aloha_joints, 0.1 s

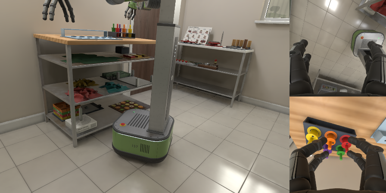R joints 56 -18 94 46 143 136 3, 391 -547 1061, 34 -9 -94, 24 97 -1, 45, tips 19 -30 147, 18 30 147, -18 30 146, -18 -30 147. L joints 51 -21 86 52 109 160 149, 332 504 983, 0 0 -100, 0 -100 0, 126, tips 18 74 147, 18 -74 147, -18 -74 147, -18 74 147. Torso joints 737. Base. Camera -342 1302 962, 25 -91 -34, -95 -29 7
[0.884, -0.360, 1.495, 0.907, 1.907, 2.794, 2.594, 1.00, 0.018, 0.074, 0.147, 0.018, -0.074, 0.147, -0.018, -0.074, 0.147, -0.018, 0.074, 0.147, 0.969, -0.308, 1.647, 0.812, 2.495, 2.370, 0.060, 0.35, 0.019, -0.030, 0.147, 0.018, 0.030, 0.147, -0.018, 0.030, 0.146, -0.018, -0.030, 0.147, 0.737, 0.000, 0.000, 0.000]

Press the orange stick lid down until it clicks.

[0.882, -0.357, 1.492, 0.906, 1.907, 2.794, 2.596, 1.00, 0.018, 0.074, 0.147, 0.018, -0.074, 0.147, -0.018, -0.074, 0.147, -0.018, 0.074, 0.147, 1.014, -0.494, 1.686, 1.015, 2.399, 2.522, -0.077, 0.35, 0.019, -0.030, 0.146, 0.018, 0.031, 0.147, -0.018, 0.030, 0.147, -0.018, -0.030, 0.147, 0.737, 0.000, 0.000, 0.000]
